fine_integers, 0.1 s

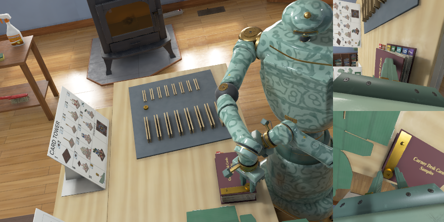R 577 64 80, 1 -1 -100, -15 -99 1, 33. L 460 -50 73, 44 -67 -60, -33 50 -80, 0. Base. Camera 1254 543 1257, -46 -58 -67, -68 72 -16
57730,6441,7954,31243,-2287,176,3326,45987,-5030,7258,-7445,24914,-12430,0,0,0,0

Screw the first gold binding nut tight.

57784,6507,7928,31153,3524,187,3326,46023,-5025,6946,-7469,24999,-12335,22,5,-14,2
